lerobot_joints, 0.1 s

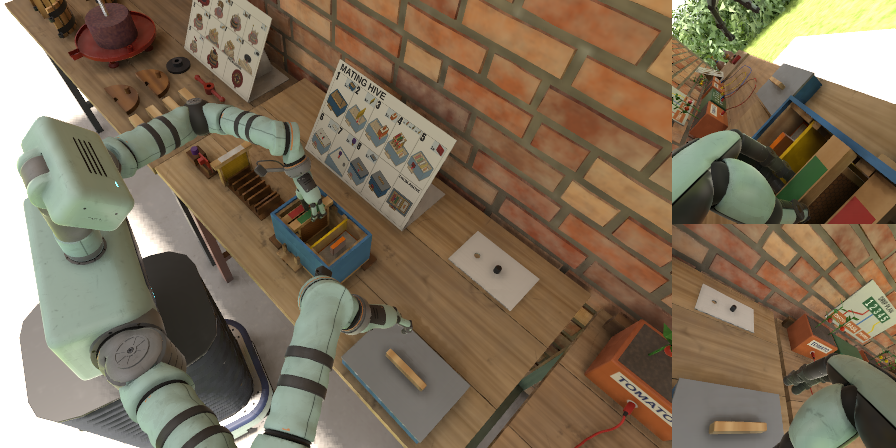R joints 104 99 -78 125 -133 95 -134, 476 -336 257, 0 0 -100, 92 -38 0, 81, tips 13 -10 103, 18 89 104, 3 90 105. L joints 74 45 -48 100 110 -82 13, 502 28 150, -2 -2 -100, -25 97 -2, 18, tips 12 -26 106, 18 -57 107, 3 -56 107. Torso joints 212. Base. Camera 277 -548 1071, 24 47 -85, 89 -46 0
{"right_j1.pos": 103.6, "right_j2.pos": 98.5, "right_j3.pos": -77.8, "right_j4.pos": 124.6, "right_j5.pos": -132.6, "right_j6.pos": 94.9, "right_j7.pos": -134.1, "right_grip.pos": 100, "right_thumb_x.pos": 12.6, "right_thumb_y.pos": -10.4, "right_thumb_z.pos": 103.3, "right_index_x.pos": 17.8, "right_index_y.pos": 89.0, "right_index_z.pos": 104.3, "right_middle_x.pos": 3.4, "right_middle_y.pos": 89.6, "right_middle_z.pos": 105.3, "left_j1.pos": 74.3, "left_j2.pos": 44.6, "left_j3.pos": -48.0, "left_j4.pos": 99.7, "left_j5.pos": 110.1, "left_j6.pos": -81.8, "left_j7.pos": 12.9, "left_grip.pos": 22, "left_thumb_x.pos": 11.8, "left_thumb_y.pos": -26.2, "left_thumb_z.pos": 105.7, "left_index_x.pos": 18.2, "left_index_y.pos": -56.6, "left_index_z.pos": 106.9, "left_middle_x.pos": 2.6, "left_middle_y.pos": -56.1, "left_middle_z.pos": 106.6, "t1.pos": 211.9, "forward.pos": 0.0, "left.pos": 0.0, "turn_left.pos": 0.0}

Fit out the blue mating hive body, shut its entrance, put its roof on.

{"right_j1.pos": 103.6, "right_j2.pos": 98.5, "right_j3.pos": -77.8, "right_j4.pos": 124.6, "right_j5.pos": -132.6, "right_j6.pos": 94.9, "right_j7.pos": -134.1, "right_grip.pos": 100, "right_thumb_x.pos": 12.6, "right_thumb_y.pos": -10.3, "right_thumb_z.pos": 103.3, "right_index_x.pos": 17.8, "right_index_y.pos": 89.0, "right_index_z.pos": 104.3, "right_middle_x.pos": 3.4, "right_middle_y.pos": 89.6, "right_middle_z.pos": 105.3, "left_j1.pos": 73.7, "left_j2.pos": 44.5, "left_j3.pos": -48.1, "left_j4.pos": 99.9, "left_j5.pos": 109.6, "left_j6.pos": -81.4, "left_j7.pos": 12.7, "left_grip.pos": 4, "left_thumb_x.pos": 11.7, "left_thumb_y.pos": -38.1, "left_thumb_z.pos": 102.7, "left_index_x.pos": 18.4, "left_index_y.pos": -52.6, "left_index_z.pos": 105.3, "left_middle_x.pos": 3.3, "left_middle_y.pos": -49.8, "left_middle_z.pos": 104.1, "t1.pos": 211.9, "forward.pos": 0.0, "left.pos": 0.0, "turn_left.pos": 0.0}
